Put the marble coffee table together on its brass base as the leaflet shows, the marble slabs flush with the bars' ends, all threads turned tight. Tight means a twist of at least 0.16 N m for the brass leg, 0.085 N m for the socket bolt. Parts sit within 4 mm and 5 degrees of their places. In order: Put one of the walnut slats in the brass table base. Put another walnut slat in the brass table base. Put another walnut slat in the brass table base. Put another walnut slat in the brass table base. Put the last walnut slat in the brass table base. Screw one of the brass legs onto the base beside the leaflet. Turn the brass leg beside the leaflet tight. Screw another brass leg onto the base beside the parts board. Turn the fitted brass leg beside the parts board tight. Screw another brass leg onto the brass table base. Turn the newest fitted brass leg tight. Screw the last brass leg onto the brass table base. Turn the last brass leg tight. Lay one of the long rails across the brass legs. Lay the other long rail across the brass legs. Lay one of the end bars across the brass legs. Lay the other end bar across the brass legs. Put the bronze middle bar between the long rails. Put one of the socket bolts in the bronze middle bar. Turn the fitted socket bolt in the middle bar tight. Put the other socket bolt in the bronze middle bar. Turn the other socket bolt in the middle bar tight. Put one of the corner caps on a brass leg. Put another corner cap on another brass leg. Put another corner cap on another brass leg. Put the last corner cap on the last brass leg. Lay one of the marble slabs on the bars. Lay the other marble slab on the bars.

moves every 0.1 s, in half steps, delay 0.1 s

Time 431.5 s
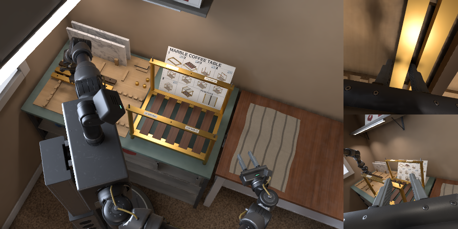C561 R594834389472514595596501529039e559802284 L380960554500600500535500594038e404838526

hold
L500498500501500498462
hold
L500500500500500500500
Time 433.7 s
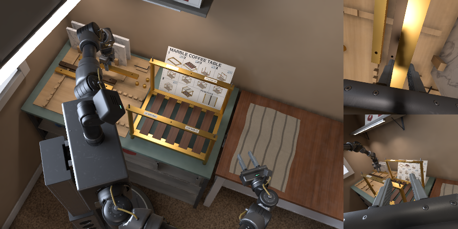C561 R594834389472514595596501529039e559802284 L430936574499599489535510593030e420821535

L604438509500502494500
L601434504500502492500
L599432499502502492500
L599428499502502492500
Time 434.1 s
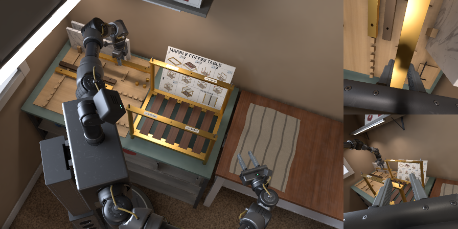C561 R594834389471514595596501529039e559802284 L448925575503599490536508593030e424816536

L598426495503504490500
L598426495504504489500
L597426492506504487500
L593426489507506485500
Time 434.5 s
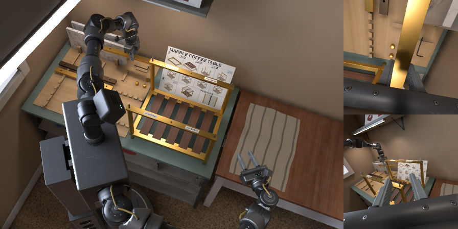C561 R594834389472514595596501529039e559803284 L468911575509599493539503592030e427811537

L593424489509508484500
L596424488509508484500
L597426484510508482500
L598428480510510480500
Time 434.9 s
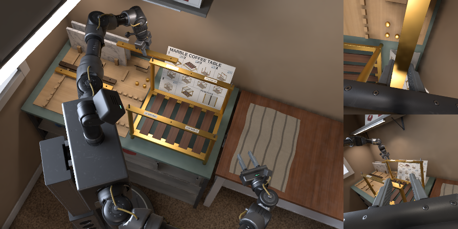C561 R594834389472514595596501529039e559803284 L490894572520598499544492589030e429806538

L598428474513512477500
L599428466516514476500e496480501
L591434455516514476500
L592436447517516474500
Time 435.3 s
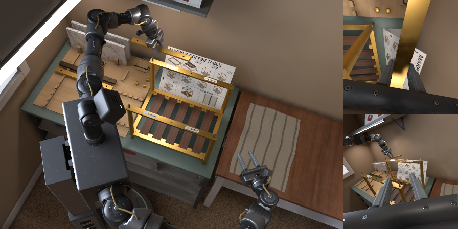C561 R594834389471514595596501529039e559803284 L507882567534594506549478584030e429804538

L588440437518518476500
L586442432520520477500
L582444425519522481500
L577448419517522484500
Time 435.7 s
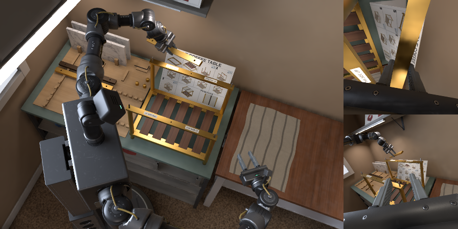C561 R594834389471514595596501529039e559803284 L527870552551585513555457572030e431802538

L574452416516524490500
L571458411514528496500e557484497
L570466411512530502500e578474493
L570472409512532508500e592472487
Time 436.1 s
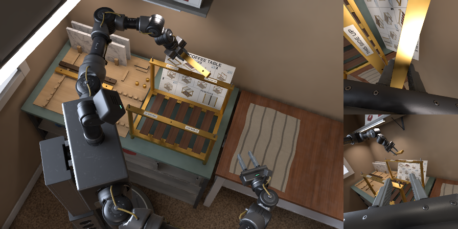C561 R594834389472514595596501529039e559802284 L542862535556582511565448556030e443799537

L570478409510534514500
L568482408509534518500
L563490411507534519500
L558494413506532521500
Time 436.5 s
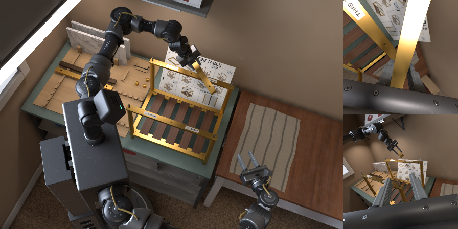C561 R594834389472514595596501529039e559803284 L554859519549587505580453537030e459795533

L556496415506532521500
L555496418506532521500
L552500420506532521500e606466428
L553500418507532523500e606454414
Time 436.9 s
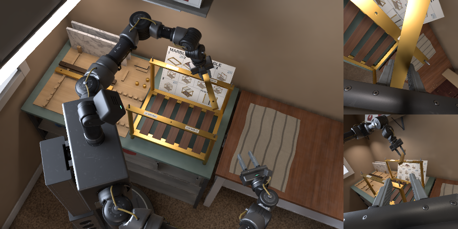C561 R594834389472514595596501529039e559803284 L565859502536593499592465515030e481791523

L548500419507532523500e600458405
L548498419506532523500e596462394
L546500418506530521500e593470382
L546500418508532521500
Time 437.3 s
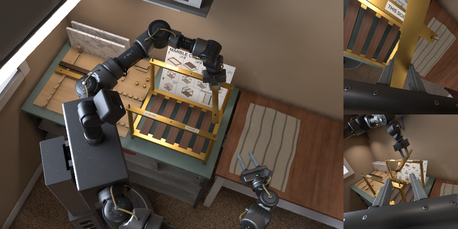C561 R594834389472514595596501529039e559803284 L576860485519598496598481492030e501783504

L542504419508532521500
L541508421506530521500
L532520439506522514500e557524363
L520530462504514508500e533530406
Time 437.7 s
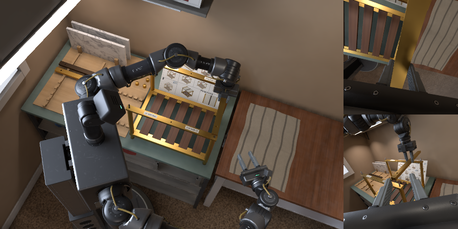C561 R594834389472514595596501529039e559803284 L584862469503600498595497470030e519783475

L506524487503506503500e514524460
Le505510485
hold
hold
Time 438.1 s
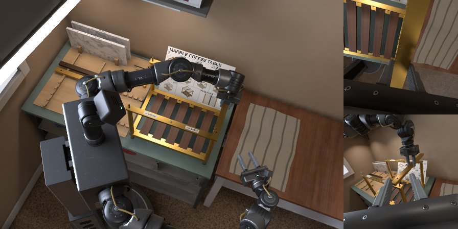C561 R594834389472514595596501529039e559803284 L586867466500600499594500465030e523788463

hold
hold
L501496498
L501496498500500500500
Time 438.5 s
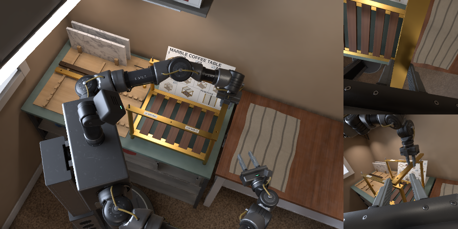C561 R594834389471514595596501529039e559803284 L586867466500600500594500466030e523788463

hold
hold
hold
hold
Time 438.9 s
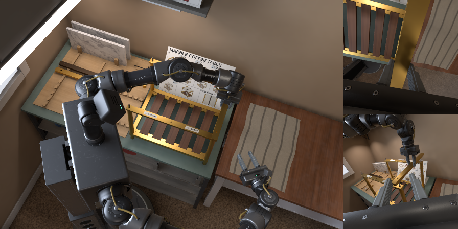C561 R594834389472514595596501529039e559803284 L586867466500600499594500466030e524788462

L496504499499500502500
L496512501
L496516501501502503500
L497516501
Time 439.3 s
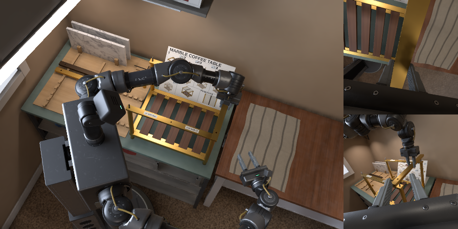C561 R594834389472514595596501529039e559803284 L586869466499600499594501465030e524790461

L498526499500500500500
L498532499
L498530499
L498522499
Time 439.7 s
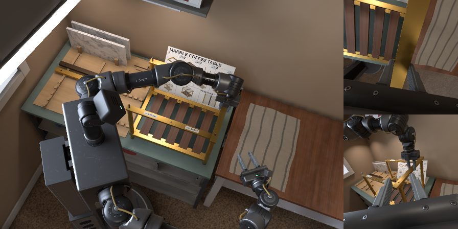C561 R594834389472514595596501529039e559803284 L586875466499600500594501465030e524794462

L498510499
hold
L498498499
hold
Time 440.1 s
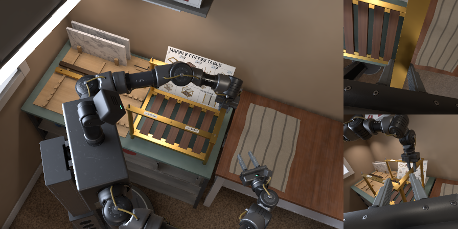C561 R594834389472514595596501529039e559803284 L586877466499600499594501465030e524795462

hold
L498500499500500500511
hold
hold
hold
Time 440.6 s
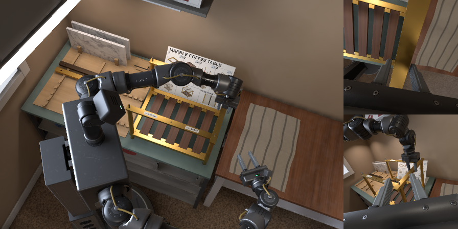C561 R594834389472514595596501529039e559803284 L586877466499600499594501465041e524795462

L500486500
L500460500
L500438500
L500428500
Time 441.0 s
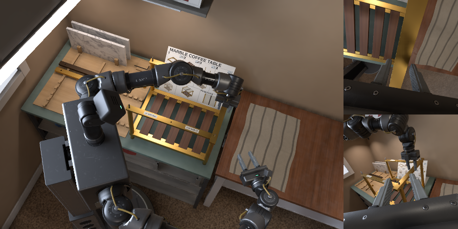C561 R594834389472514595596501529039e559803284 L586872466499600499594501465041e524793462

L498444499
L498470499
hold
hold
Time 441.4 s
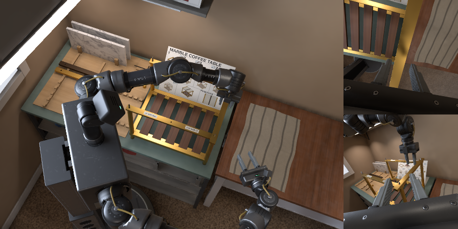C561 R594834389472514595596501529039e559803284 L586863466499600500594501465041e524786461

hold
hold
hold
L497500501
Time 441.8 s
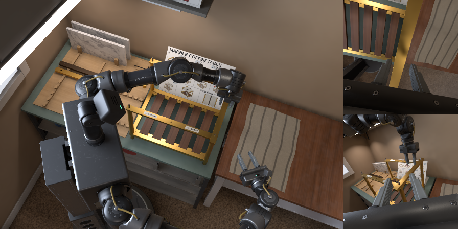C561 R594834389472514595596501529039e559803284 L586863466499600499594501465041e524786460

hold
hold
hold
L499500502
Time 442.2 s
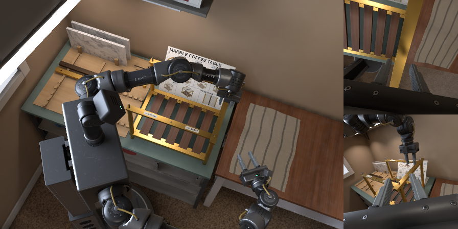C561 R594834389472514595596501529039e559803284 L586863466499600499594501465041e523786461

hold
B500500501
B500500511
B500500528
R498500506 L499500504 B500500547
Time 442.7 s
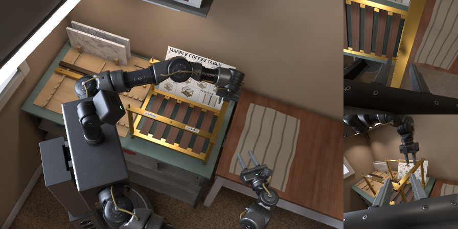C561 R594834393468513594595501532039e562803288 L583863470499600500595501468041e521786464

L497502510 B500500557
R496498513 B500500558
L496500505 B500500549
R499498496 B500500533
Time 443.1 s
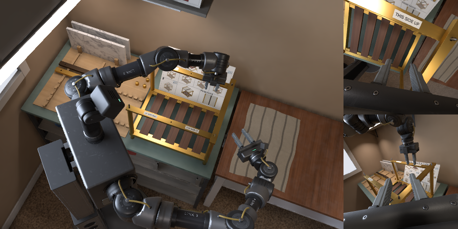C561 R588834421454514588589501546039e574803310 L565864495499600499599501484041e505786477

hold
R505500485 L506496487
hold
hold
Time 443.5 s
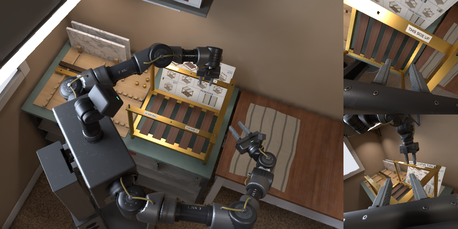C561 R588834423452514587587501548039e576803313 L563863496499600499599501486041e503786478

hold
hold
hold
hold
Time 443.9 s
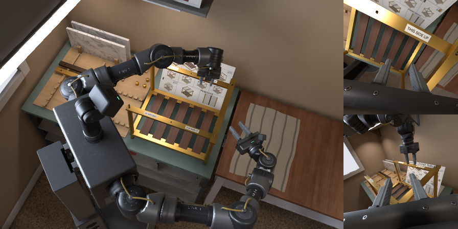C561 R588834423452514587587501548039e575803313 L563863497499600499599501486041e503786478

hold
hold
L496498528507496498497
L488496559512494495500
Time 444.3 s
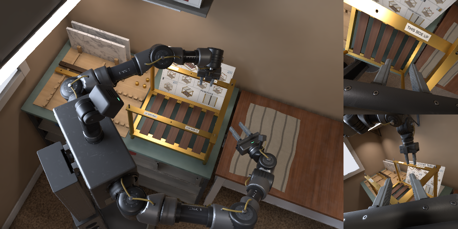C561 R588834422452514587588501548039e575803313 L563863497499600501599501487041e503786478

L480492592519490493500
L477492608523488493500
L472494619525486493500
L466500615525486493500
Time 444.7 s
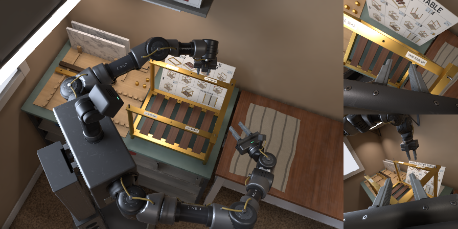C561 R588834423452514587587501548039e575803313 L559862515503599513600498493038e499785486

L461508613525484495500
L457516610523484494500
L452530602518484495500
L445538596514482496500
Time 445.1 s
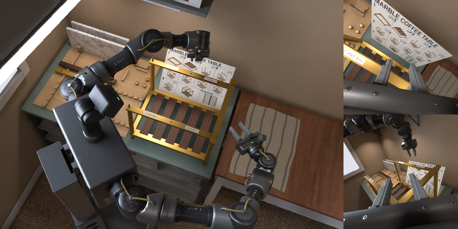C561 R588834423452514587588501548039e575803313 L550865540504595531600494505038e490786499

L438542592509482497500
L434542586506482495500
L430540583504482495500
L426540578499482496500
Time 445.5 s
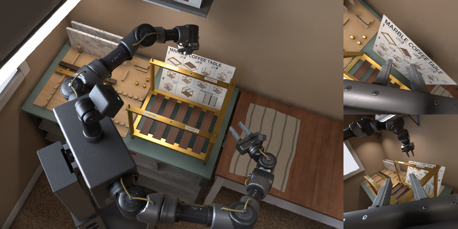C561 R588834423452514587588501548039e575803313 L537874559503593536598491518038e481791510

L421538572497482495500
L415538570495482496500e443534547
L411540565495482496500e440534544
L409540558493480496500e439528540
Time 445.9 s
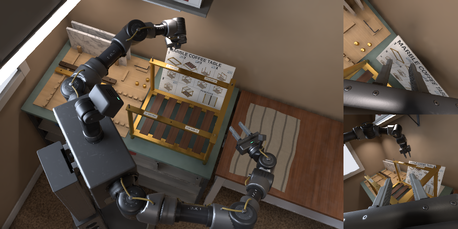C561 R588834423452514587588501548039e575803313 L521882573501594533595489530038e470798519

L403542550492480498500e437524541
L401542543490480497500
L398546531490480497500
L397548522490480497500
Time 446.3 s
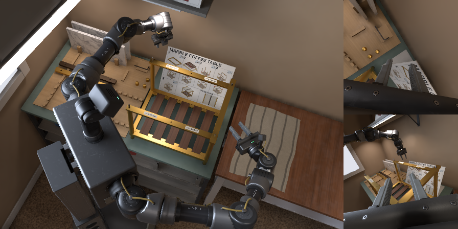C561 R588834423452514587588501548039e575802313 L501891582499596527589489544038e457803527

L395548514492480498500
L395550507492480498500
L397550502493480496500
L394550497492480498500
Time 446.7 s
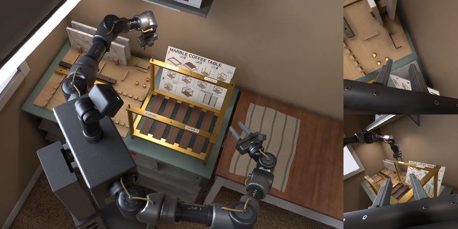C561 R588834423452514587587501548039e575802313 L482899584497597522583490555038e444806532

L395548493492482498500
L394550490492482498500
L395550488492480498500
L398548485492480498500e426514502
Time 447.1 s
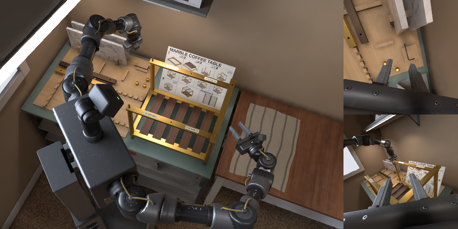C561 R588834423452514587587501548039e575802313 L459911582496599516573492568038e423811535

L397546483492482498500e429510501
L395546480493482496500
L395546480493482496500
L394544478492480498500
